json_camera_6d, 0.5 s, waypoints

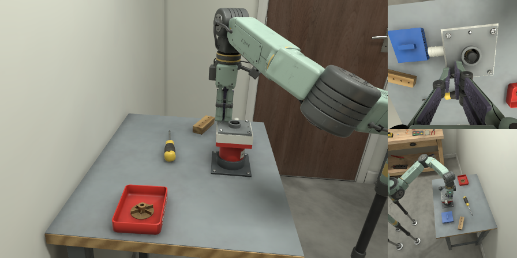R 84 -41 873, -3 90 43, -17 42 -89, 8. Base. Camera 473, 4 -90 -43
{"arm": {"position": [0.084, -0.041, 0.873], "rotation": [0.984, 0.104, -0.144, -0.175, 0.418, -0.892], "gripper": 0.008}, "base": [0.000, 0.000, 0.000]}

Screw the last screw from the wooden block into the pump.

{"arm": {"position": [0.083, -0.040, 0.873], "rotation": [0.893, 0.219, -0.393, -0.449, 0.368, -0.814], "gripper": 0.015}, "base": [0.000, 0.000, 0.000]}
